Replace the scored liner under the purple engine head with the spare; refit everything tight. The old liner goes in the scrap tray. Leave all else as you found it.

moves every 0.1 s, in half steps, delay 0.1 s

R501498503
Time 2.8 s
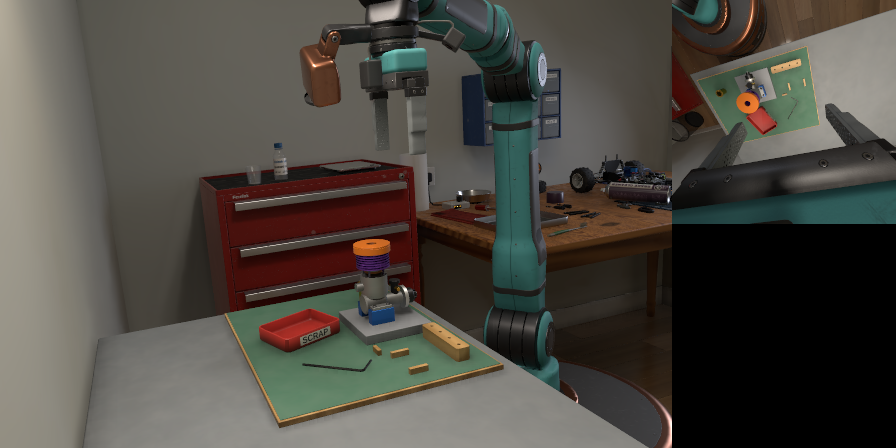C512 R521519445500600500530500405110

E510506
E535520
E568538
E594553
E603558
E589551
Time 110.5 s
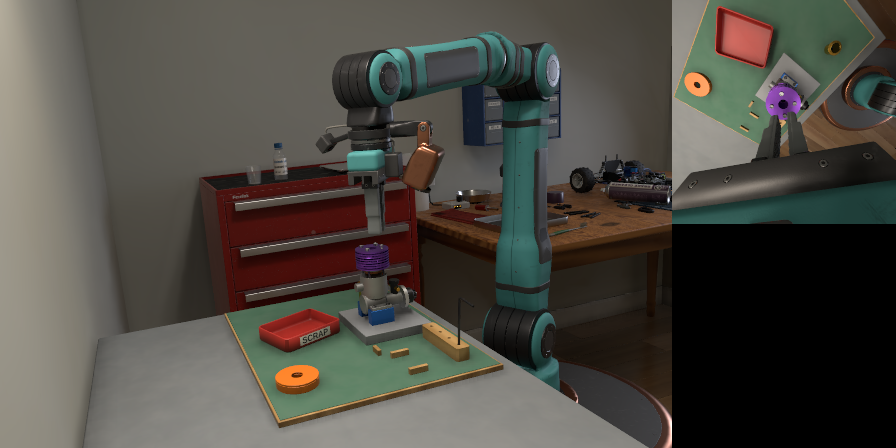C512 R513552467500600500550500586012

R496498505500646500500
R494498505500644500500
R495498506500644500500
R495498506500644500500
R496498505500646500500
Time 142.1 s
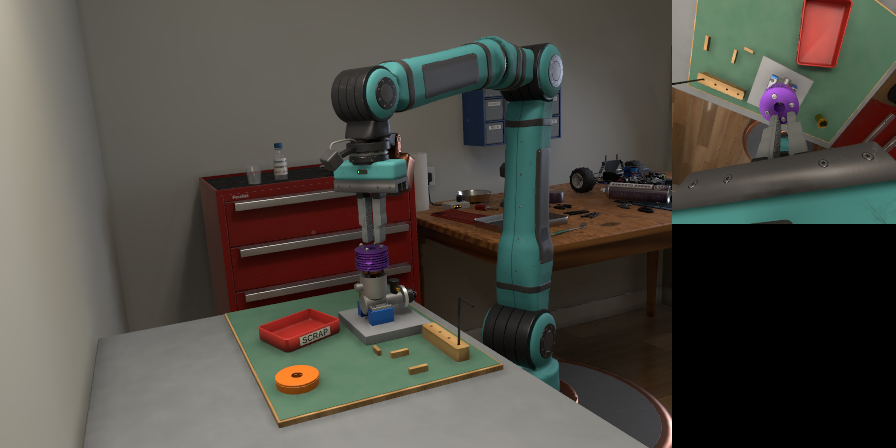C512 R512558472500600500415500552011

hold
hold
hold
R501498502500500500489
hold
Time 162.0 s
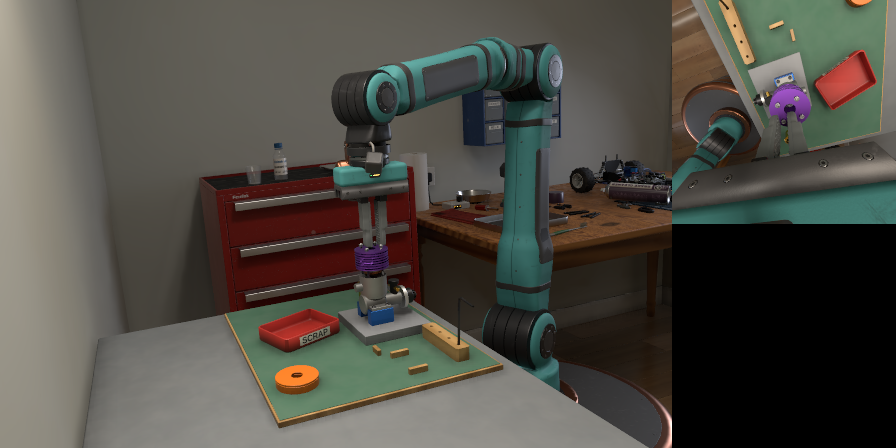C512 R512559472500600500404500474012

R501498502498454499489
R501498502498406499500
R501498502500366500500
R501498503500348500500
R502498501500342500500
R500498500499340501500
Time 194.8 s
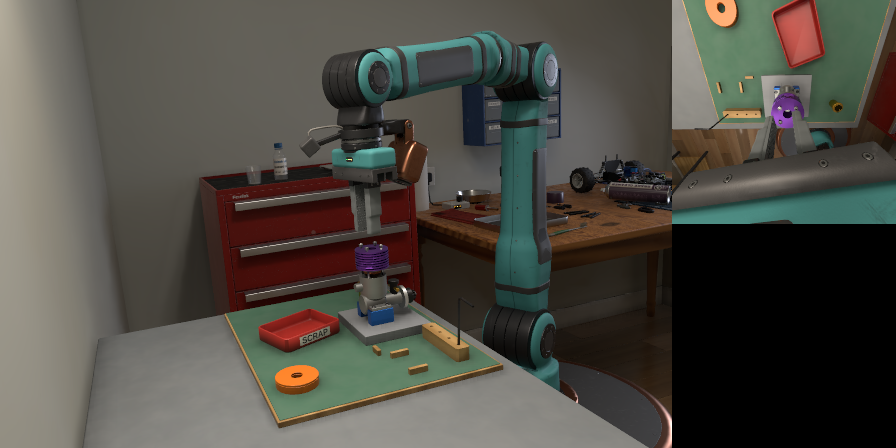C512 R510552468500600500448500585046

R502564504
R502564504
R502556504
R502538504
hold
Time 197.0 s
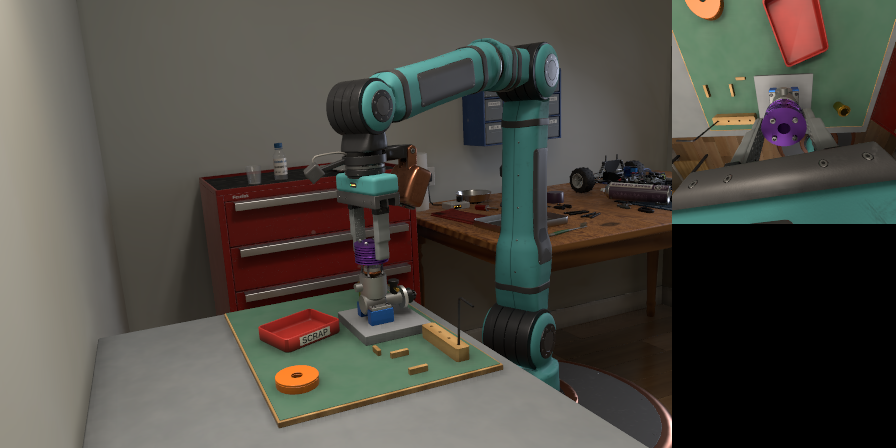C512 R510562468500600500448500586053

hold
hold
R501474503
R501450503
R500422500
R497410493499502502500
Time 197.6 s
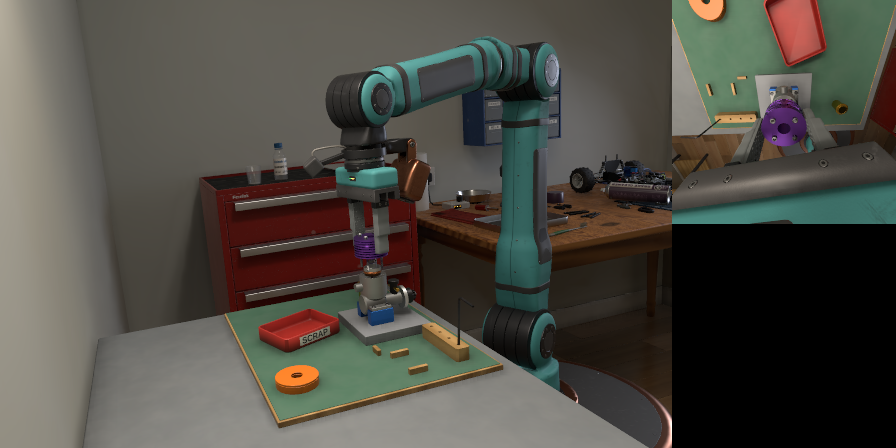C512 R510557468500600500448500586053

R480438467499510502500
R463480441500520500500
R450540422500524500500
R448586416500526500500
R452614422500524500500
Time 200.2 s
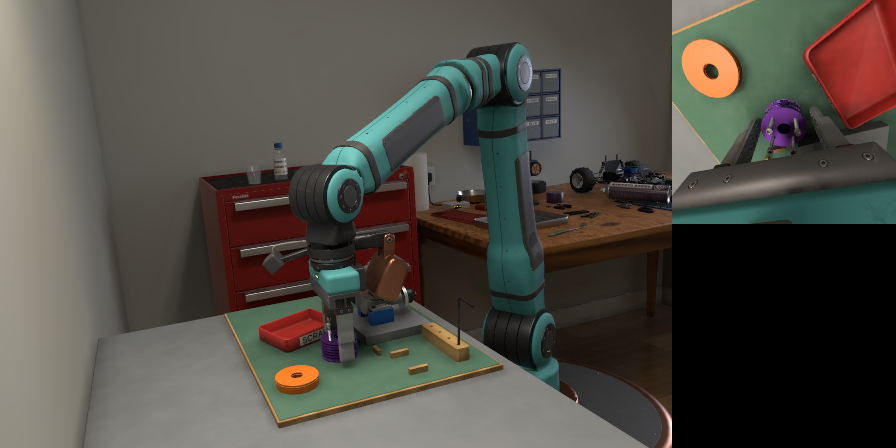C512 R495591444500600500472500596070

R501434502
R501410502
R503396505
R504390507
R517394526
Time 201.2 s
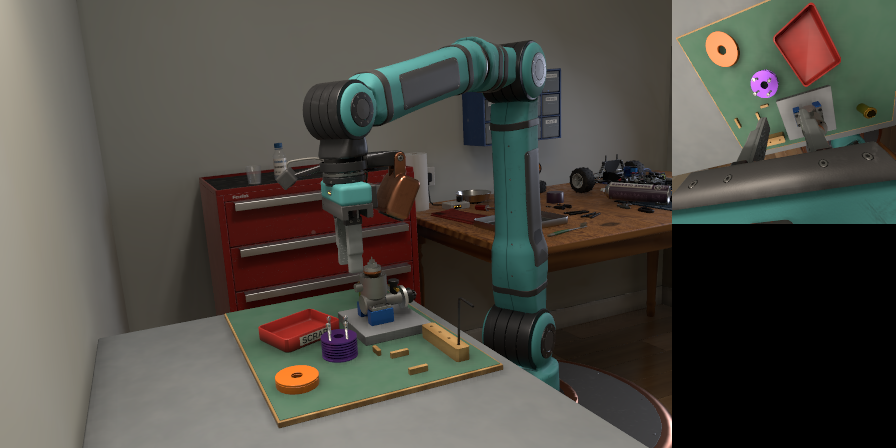C512 R504561459499600499472500596040

R545496574
R526504545
R515502521
hold
hold
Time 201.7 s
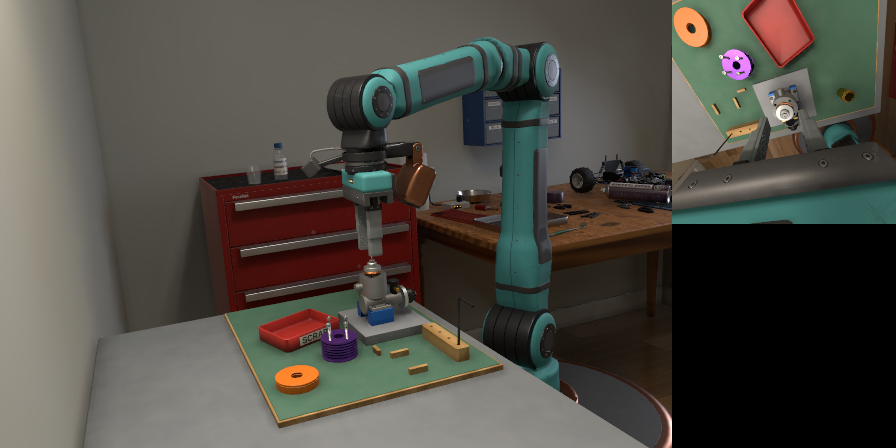C512 R510561468500600500472500596040

hold
R501498502
R501508502
R501524502
R501540502
R501548502
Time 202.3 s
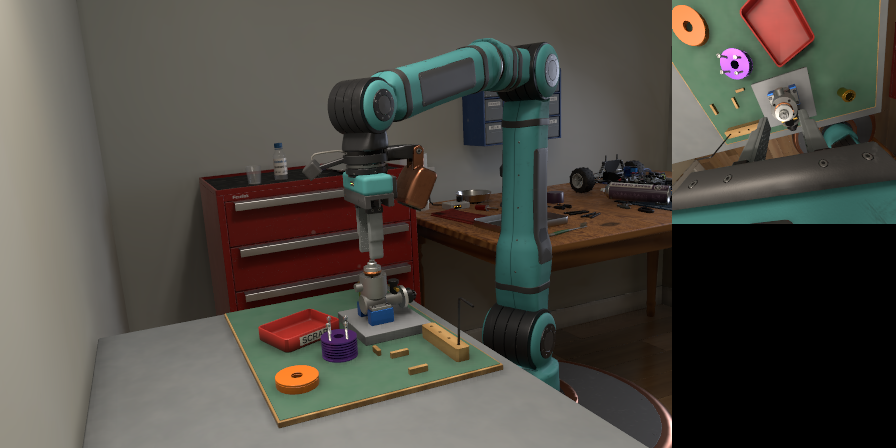C512 R510564468500600500472500596040

R500542500500500500500
R501528502
hold
hold
hold
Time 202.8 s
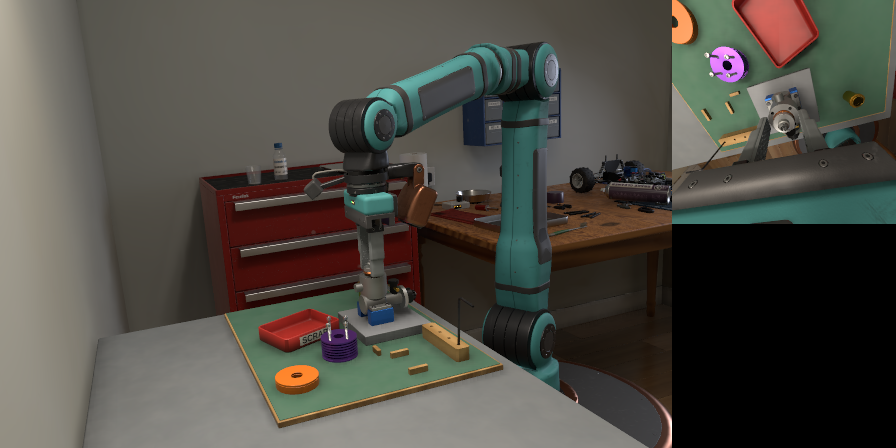C512 R510569468500600500472500596040

R502498501500500500487
hold
hold
R501498502500500500497
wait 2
R501476502
R498456506
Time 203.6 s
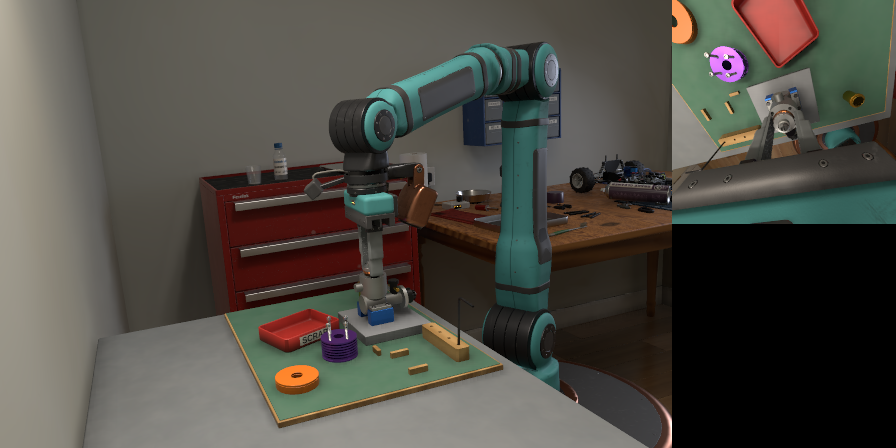C512 R510569468500600500472500596029

R484450527
R467464551
R451508575
R442548585
R444588586
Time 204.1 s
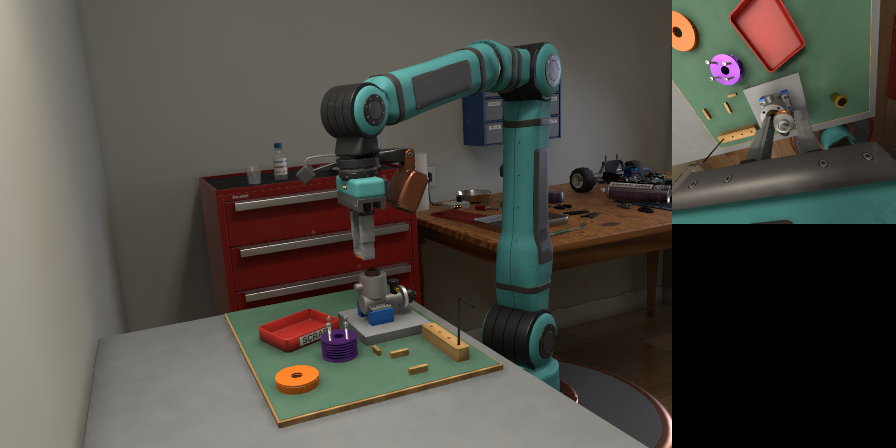C512 R505564475500600500472500596029

R447610581
R455618570
R462616560
R473600544
R485580529
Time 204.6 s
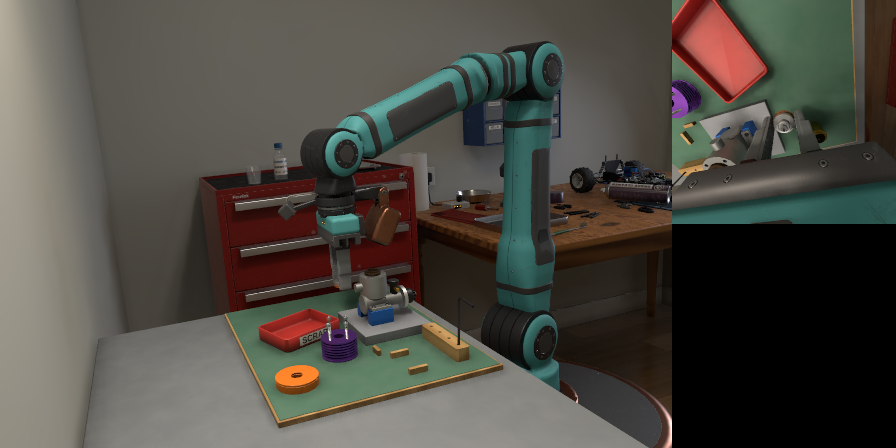C512 R496585489500600500472500596029

R493552517
hold
hold
hold
hold
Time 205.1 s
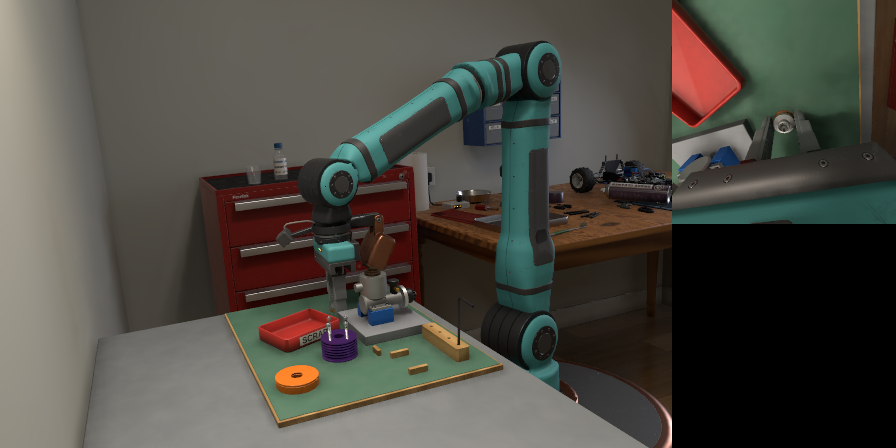C512 R494593492500600500472500596029

hold
R502500501500500500511
hold
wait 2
R502496501
R502480501
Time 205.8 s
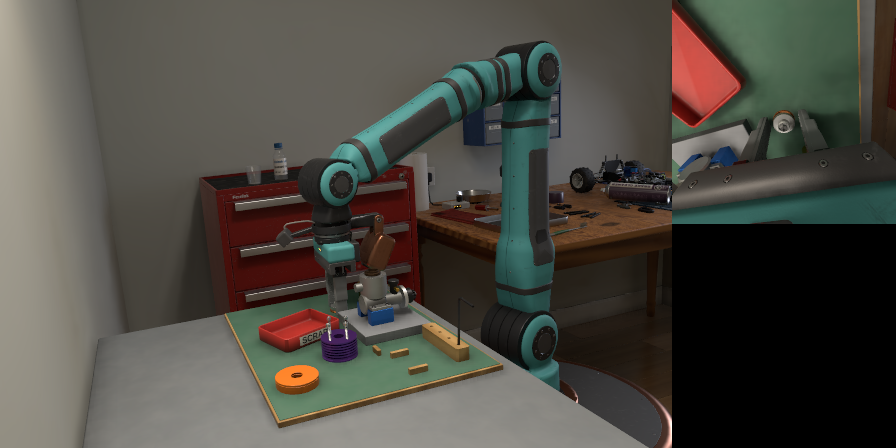C512 R494593492500600500472500596040

R502458501
R502432501
R503414497
R513404483
R525398465
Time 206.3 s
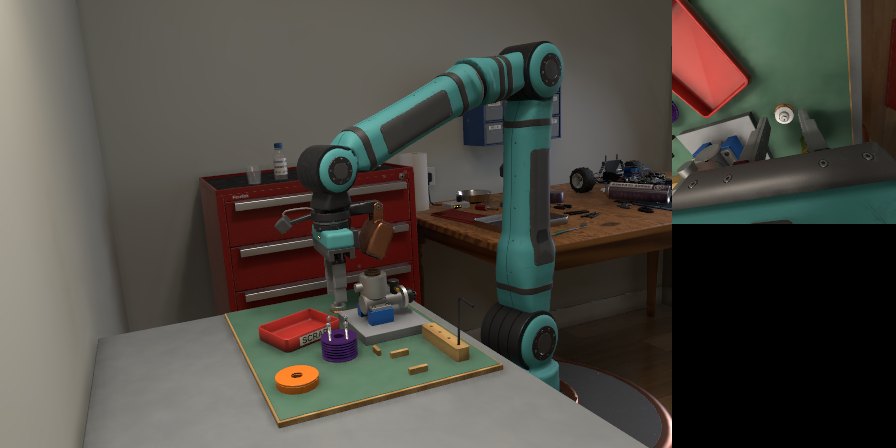C512 R494584491500600500472500596040

R541398445
R552402428
R563422412
R567444405
R562470414
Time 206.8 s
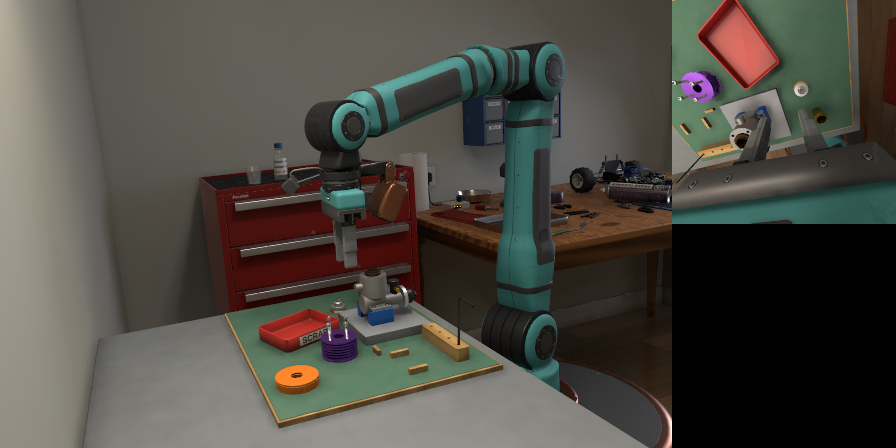C512 R501568481500600500472500596040

R552486430
R534496456
hold
hold
R505498497
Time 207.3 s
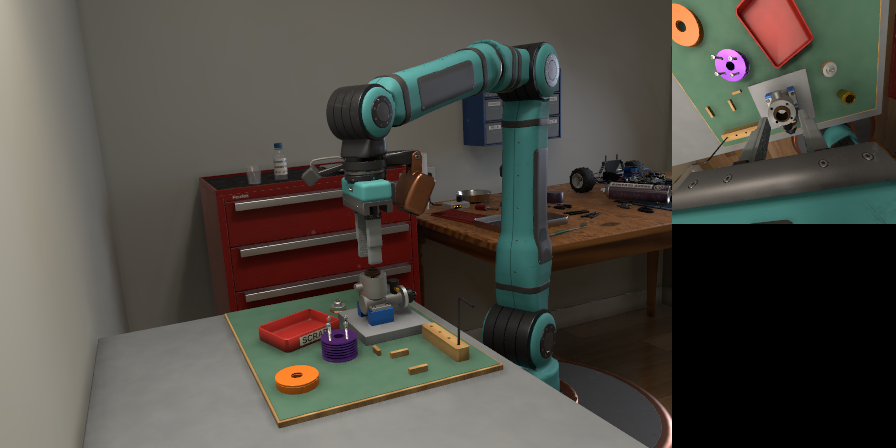C512 R510564469500600500472499596040

hold
R502498501
R502500501
R501510502
R502522501
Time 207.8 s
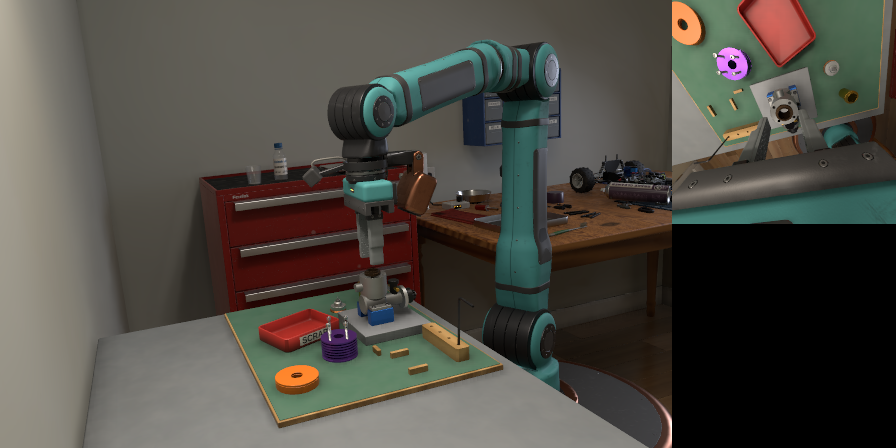C512 R510565468500600500472500596040

R502530501
R502532501
R501524502
hold
hold
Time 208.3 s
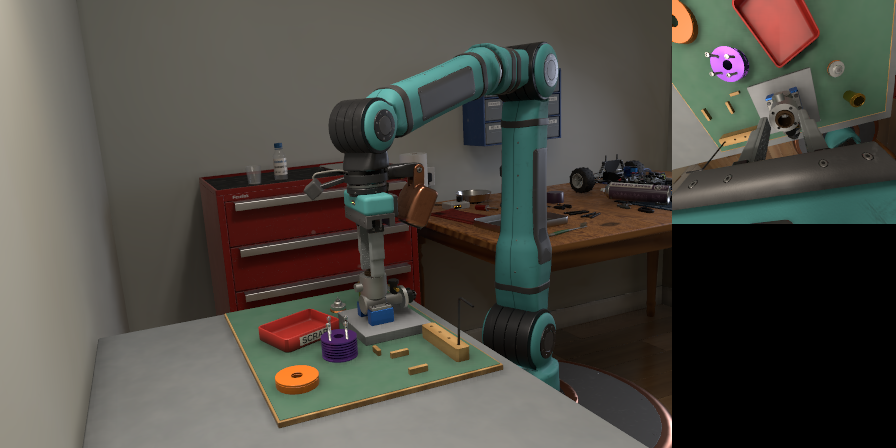C512 R510570468500600500472500596040

hold
R502498501500500500481
hold
hold
hold
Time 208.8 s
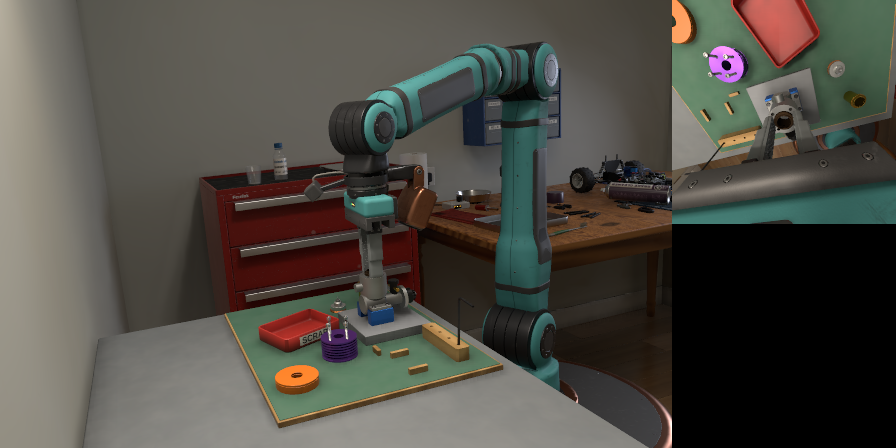C512 R510570468500600500472500596026

hold
R502498501500500500493
hold
R502498501500500500504
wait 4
R502474501
R502450501
R502420501
R496408501498504499500
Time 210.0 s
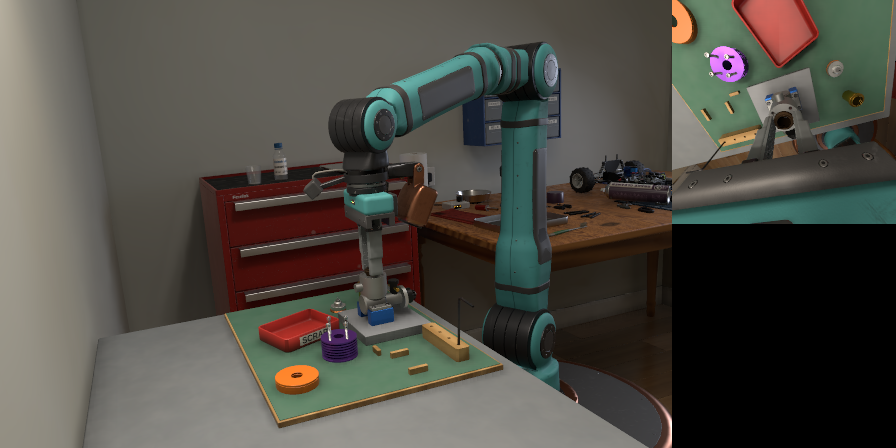C512 R510567468500600501472499596026

R470432497498524499500
R437472494498546499500
R407524490500568500500
R388562488500582500500
R383584488500588502500
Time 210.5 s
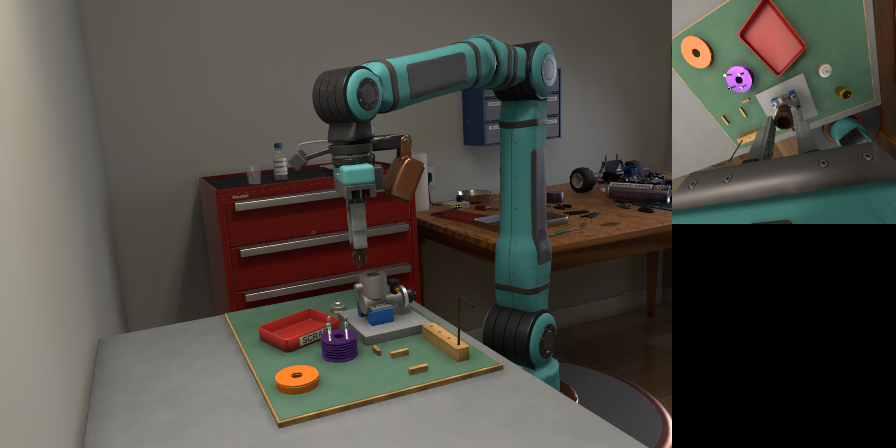C512 R501559467501600500495500600026

R384592490500586502500
R400582492500574502500
R420566494500560502500
R450542496499538503500
R473520499
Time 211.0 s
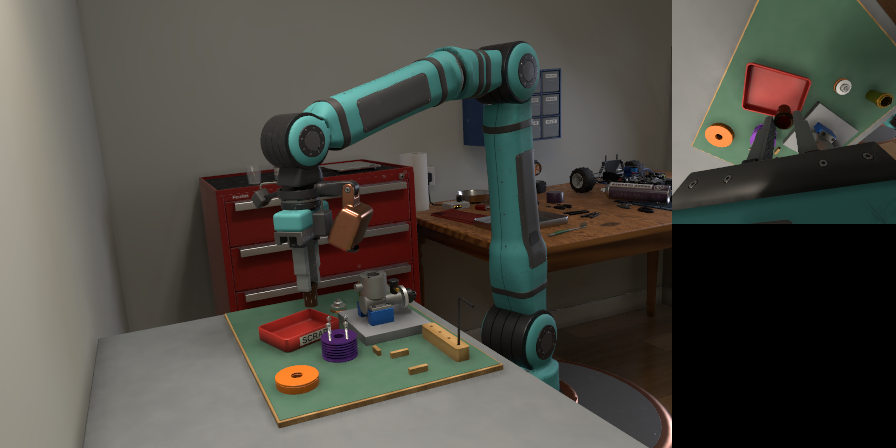C512 R482575465500600500543499590026

R491506500498508501500
hold
hold
hold
R497512502
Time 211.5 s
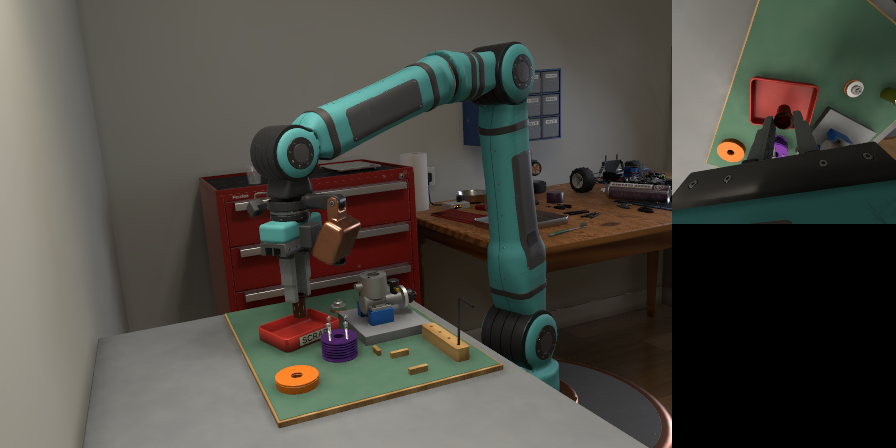C512 R479577464500600500548500587026

R494526501
R494540501
R497544502
R499534503
hold
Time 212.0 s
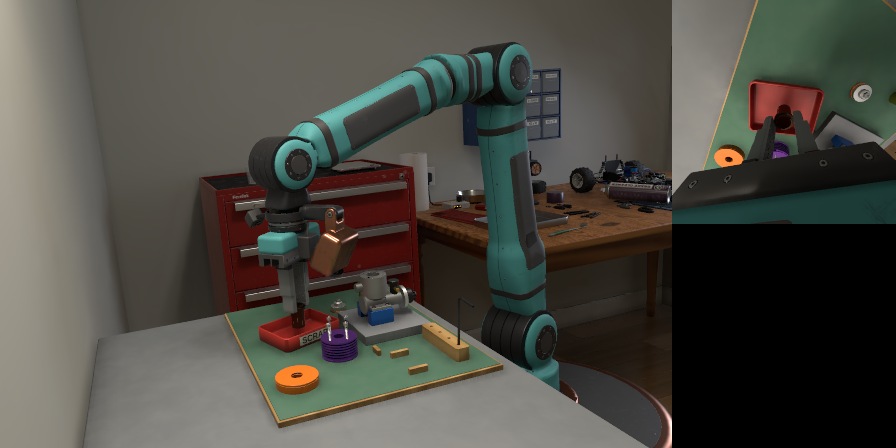C512 R478583464500600500548500587026

hold
hold
hold
hold
R501498502500500500514
hold
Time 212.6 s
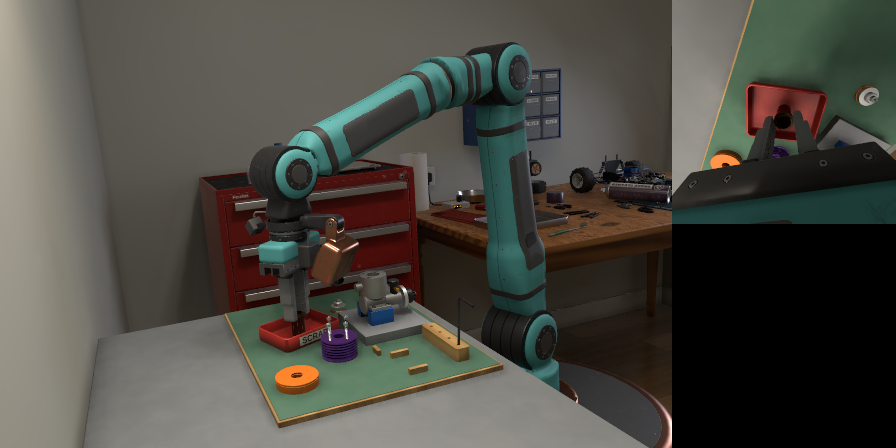C512 R478585464500600500548500587030

hold
hold
R502486503
R504464503
R512448514
R529440536
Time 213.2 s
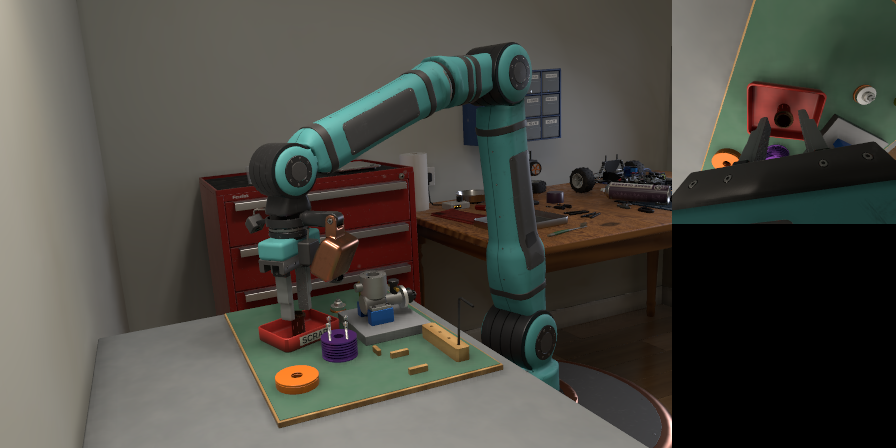C512 R479581465500600500548500587040

R550452566
R570472594
R584490611
R591502619
R595506621
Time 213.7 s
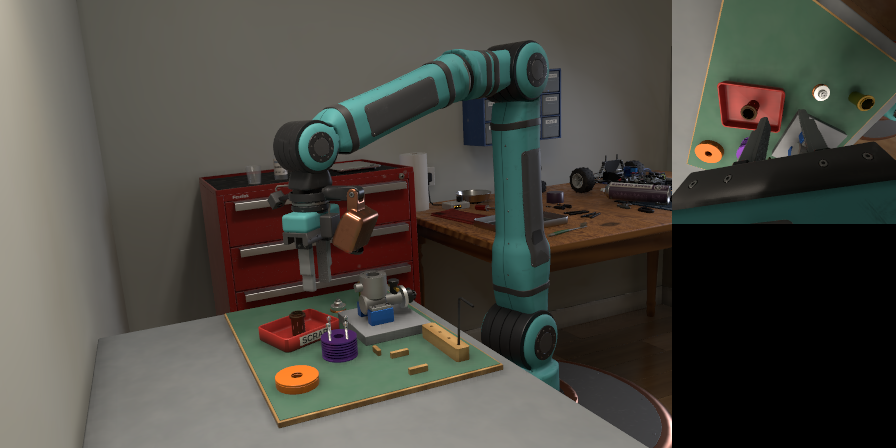C512 R491576480500600499548501588040

R595506621
R587506612
R572506593
R552504565
R530502538
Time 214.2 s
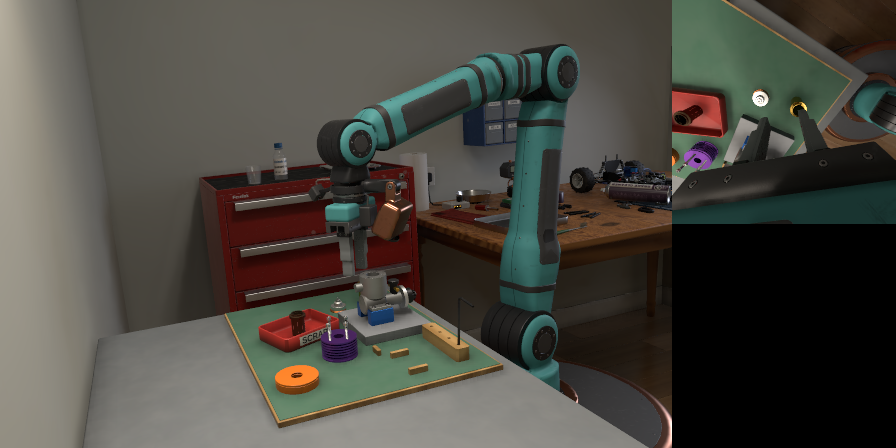C512 R506578500500600499548501588040

hold
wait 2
R503498501
hold
R502506499
R502522499
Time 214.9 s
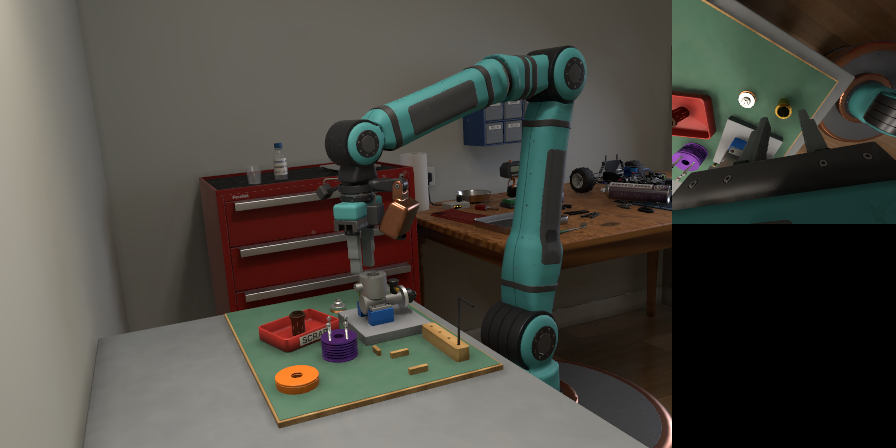C512 R507578502500600500548500587040

R500536500
R500544500
R501538502
hold
R503512501
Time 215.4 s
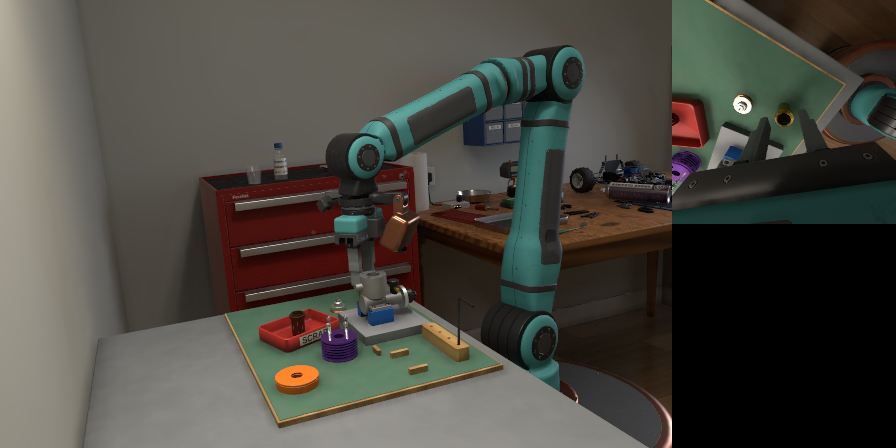C512 R507585502500600500548500587040

hold
hold
R501498502500500500481
R501498502
hold
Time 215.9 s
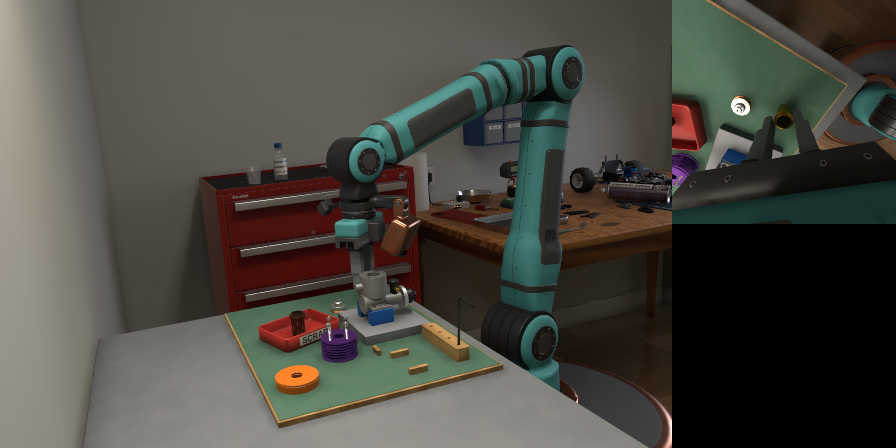C512 R507585502500600500548500587026

hold
hold
R502498499500500500493
R502498499500500500504
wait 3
R501498502
hold
hold
R502474499
R503450489
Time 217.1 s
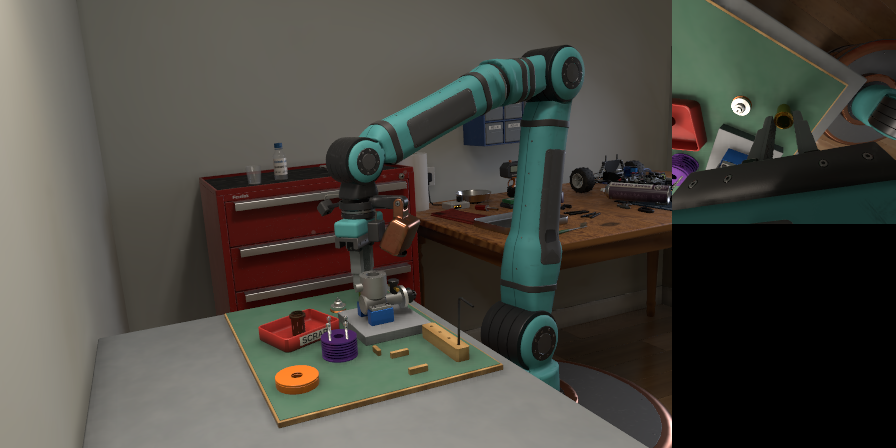C512 R507585502500600500548500587026

R505420463
R507402434
R510392407
R511392389
R514402376
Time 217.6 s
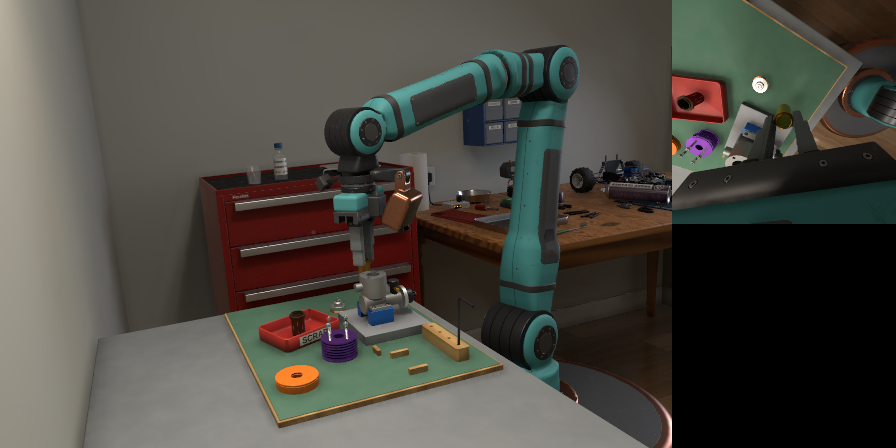C512 R508570492500600500549500587026

R515422370
R513458383
R512490406
R507506439
hold
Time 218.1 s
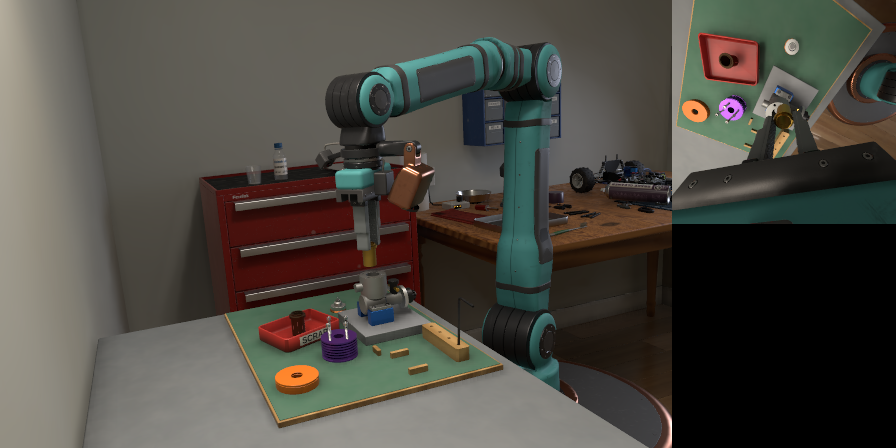C512 R510560470500600500548500587026

hold
hold
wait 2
R501502502
R504506503
R504510503
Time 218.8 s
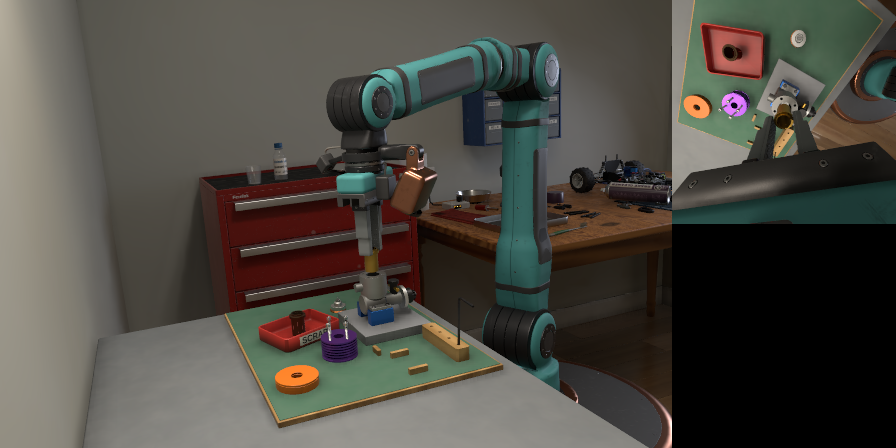C512 R510561468500600500548500587026

R504512503
R502512503
R501514502
R501514502
R501514502
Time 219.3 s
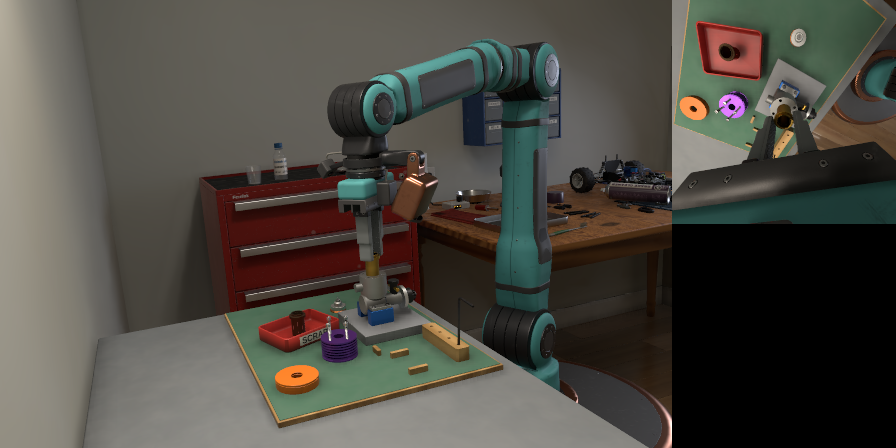C512 R510564468500600500548500587026

R501512502
R501512502
R501514502
R501514502
R501514502
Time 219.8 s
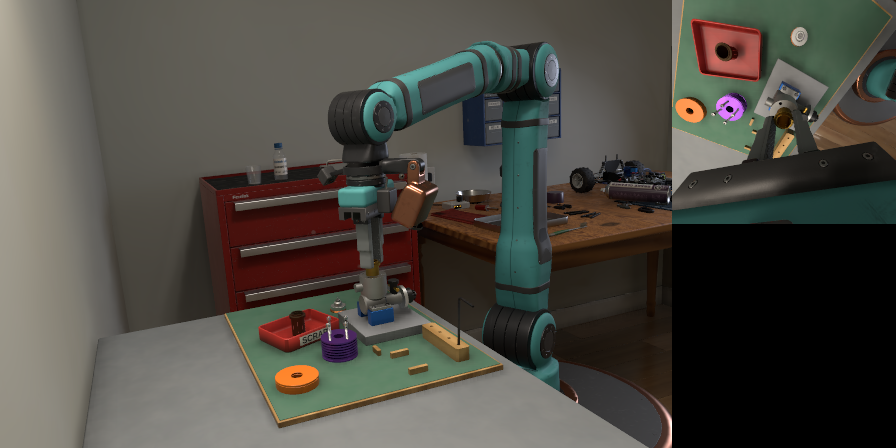C512 R510567468500600500548500587026

R501514502
R501514502
R501514502
R501510502
hold
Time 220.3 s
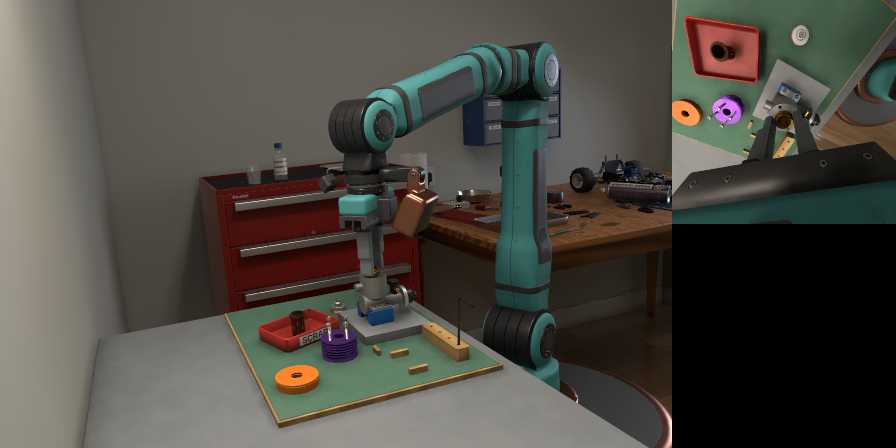C512 R510570468500600500548500587026

hold
R501498502
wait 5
R501498502500500500515
hold
hold
hold
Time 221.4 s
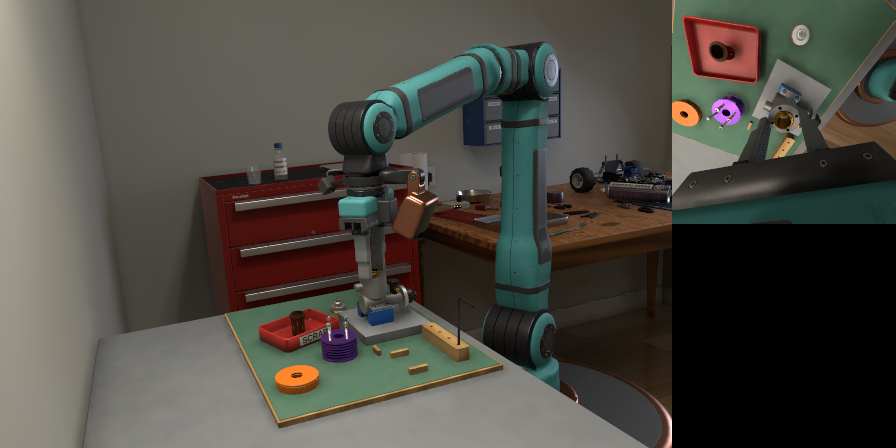C512 R510570468500600500548500587041

R503496501
R503480501
R502460503
R489456522501490502500
R471466546501476502500
R454504571500464500500
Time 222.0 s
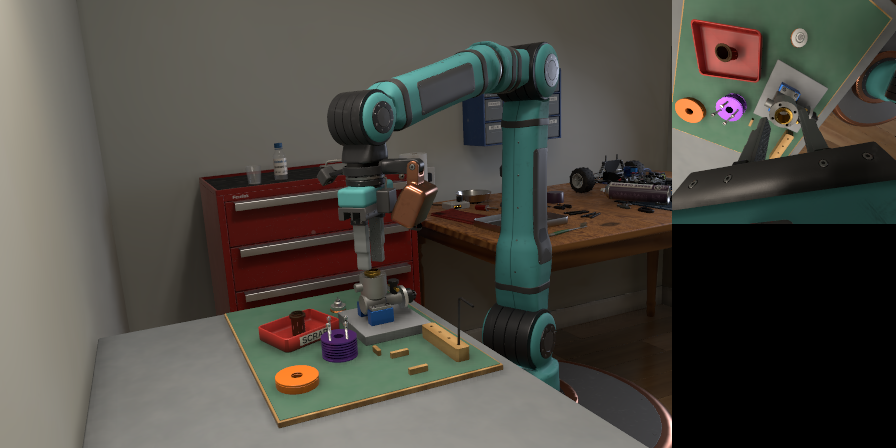C512 R509565470500600500545500589041

R442542585500456500500
R438574591500452500500
R438590592500452500500
R447586581501458502500
R458570565500466502500
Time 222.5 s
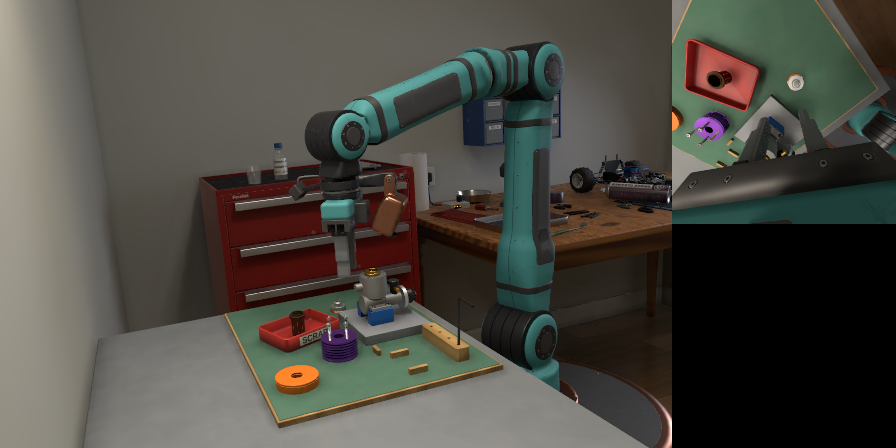C512 R499575484500600500520500598041

R473546543500478502500
hold
R495510511
hold
hold
